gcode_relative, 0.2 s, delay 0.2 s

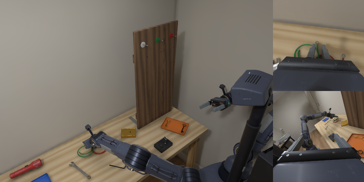R 309 -113 997, 0 100 -9, 90 -4 -44, 110. L 588 563 802, 73 17 -66, 23 -97 0, 22. Base. Camera -381 677 1760, 76 -36 -54, -45 -89 -4

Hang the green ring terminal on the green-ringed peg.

T1 G91 G1 X-0.3 Y0.0 Z0.1
T2 G91 G1 X4.6 Y1.4 Z-7.2 A-0.3 B-0.1 C0.1 S17.0
